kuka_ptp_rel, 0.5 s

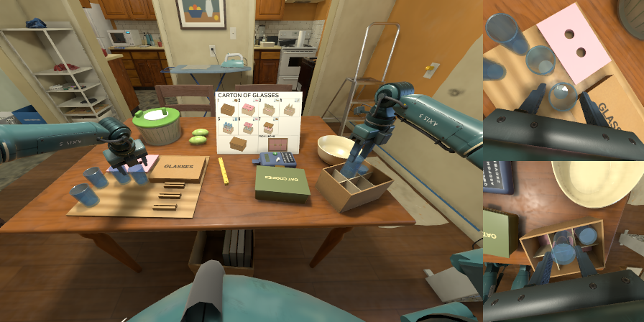R joints 76 67 -66 77 -98 100 -2, 481 -485 919, -1 0 -100, 18 -98 0, 43. L joints 101 35 -124 70 -94 59 73, 636 319 850, 33 22 -92, 55 -83 0, 66. Torso joints 330. Base. Head -9 40. Camera 113 -14 1268, 76 -12 -64, -16 -99 0

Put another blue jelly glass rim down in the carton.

R: PTP_REL {A1 -4.66, A2 0.31, A3 -3.38, A4 -0.05, A5 0.25, A6 -7.88, A7 0.05}
R: GRIP(34.1)
L: PTP_REL {A1 -2.23, A2 -0.84, A3 0.09, A4 -2.37, A5 -0.12, A6 -1.39, A7 -0.64}
